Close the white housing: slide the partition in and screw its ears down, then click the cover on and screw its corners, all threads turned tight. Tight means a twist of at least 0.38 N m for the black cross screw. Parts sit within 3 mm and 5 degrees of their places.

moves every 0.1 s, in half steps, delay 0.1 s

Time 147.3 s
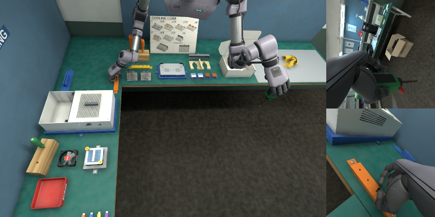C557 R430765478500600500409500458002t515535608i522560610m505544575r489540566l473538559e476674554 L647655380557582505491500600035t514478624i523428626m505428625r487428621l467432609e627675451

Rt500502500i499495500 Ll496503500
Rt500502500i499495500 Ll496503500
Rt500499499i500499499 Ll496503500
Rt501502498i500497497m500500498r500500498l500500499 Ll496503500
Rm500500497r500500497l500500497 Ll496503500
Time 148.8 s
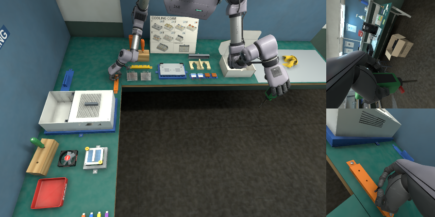C557 R430762479500600500409500458000t515536608i521554610m505544566r488542559l472539553e475672557 L647655380557582505491500600035t516478624i523428626m505428625r487429621l468432609e627675451

R507488512 Ll496502500
R503494507 Ll496502500
Ll496502500
R501500498 Ll496502500
Ll496502500
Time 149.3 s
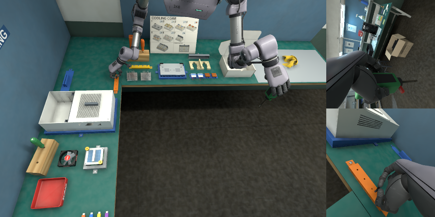C557 R431759481500600500409500458000t515536608i521554610m505544566r488542559l472540553e475671559 L647655380557582505491500600035t515478624i523428626m505428625r487428621l468432609e627675451

Ll496502500
R501498498 Ll496502500
R500486493500498500500 Ll496502500
R499468483500494500500 Ll496502500
R498442470500490500500 Ll496502500
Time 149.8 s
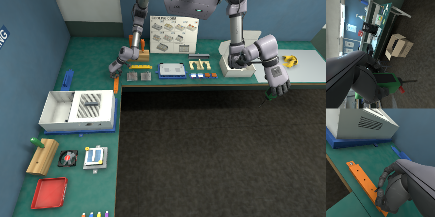C557 R431758480500600500410500457000t515536608i521554610m505544566r488542559l472540553e475671559 L647655380557582505491500600035t515478624i523428626m505428625r487428621l468432609e627675451

R498422458500488500500t500504498i500496498 Ll496502500
R499410454500488500500 Ll496502500
R499408450500486500500 Ll496502500
R500414448500486500500 Ll497502500
R499420442500486500500 Ll497502500
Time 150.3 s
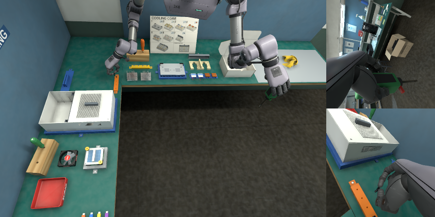C557 R431736469500600500415500447000t515536608i521554610m505544566r488542559l472540553e466667560 L647655380557582505491500600035t515478624i523428626m505428625r487428621l468432609e627675451

R501442429500486500500 Ll497502500
R503466414500486500500 Ll497502500
R508484403500488500500 Ll497502500
R508492396500488500500 Ll497502500
R507498393500488500500 Lt506448472l497502500
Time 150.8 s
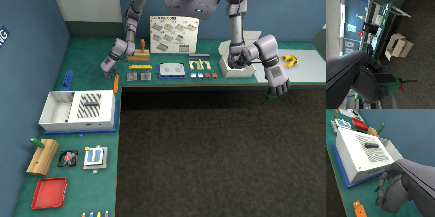C557 R432725444500600500423500436000t515536608i521554610m505544566r488542559l472540553e465678541 L647655380557582505491500600035t515478624i523428626m505428625r487428621l468432609e627675451

R506498395500490500500 Ll497502500
R506498395500490500500 Ll497502500
R508498396499488502500 Ll497502500
R507498397497488501500 Ll497502500
R506498395498488499500 Ll497503500
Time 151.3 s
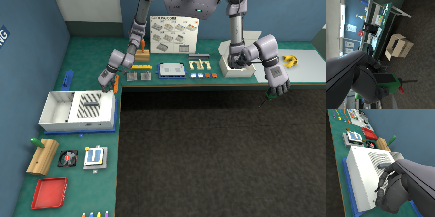C557 R434725416500600500430500428000t515536608i521554610m505544566r488542559l472540553e474686512 L647655380557582505491500600035t515478624i523428626m505428625r487428621l468432609e627675451

R505498396500488500500 Ll497503500
R506498395499488502500 Ll497503500
R508498396499490502500 Ll497503500
R507498397500490500500 Ll497503500
R506500402498488499500 Ll497503500
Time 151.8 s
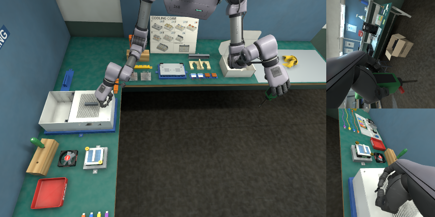C557 R435724389500600501438501421000t515536608i521554610m505544566r488542559l472540553e478683484 L647655380557582505491500600035t515478624i523428626m505428625r487428621l468432609e627675451

R506504413497490501500 Ll497503500
R505512441499494502500 Ll497503500
R503516469 Ll497503499
R501514491500498500500 Ll497503499
R499510497 Ll497503500
